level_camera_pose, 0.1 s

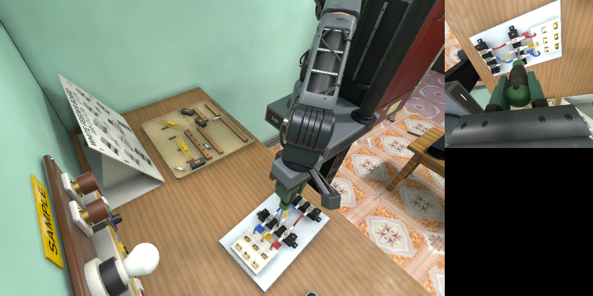R 154 476 326, 0 100 -2, -83 -1 -55, 31. Base. Camera 1484, 0 72 70, 100 0 0
R539619332500600498417499445031 B500500500

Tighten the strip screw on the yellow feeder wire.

R539619332500600498400500493022
